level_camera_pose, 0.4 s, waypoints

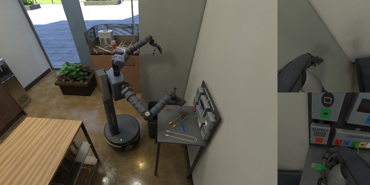R 422 1040 1082, 19 89 42, 91 0 -41, 5, tips 17 32 107, 23 59 109, 6 45 63, -10 42 56, -22 42 51. L 201 693 1606, 0 100 0, -90 0 -44, 96, tips 15 12 123, 21 -106 124, 4 -106 125, -13 -107 122, -28 -104 102. Base. Camera 1142, -2 63 78, 100 3 0
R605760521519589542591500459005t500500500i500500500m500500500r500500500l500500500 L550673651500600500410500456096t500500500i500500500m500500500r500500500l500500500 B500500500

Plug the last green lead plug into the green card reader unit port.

R610750521534588533569500428000t501511494i498487491l501499500
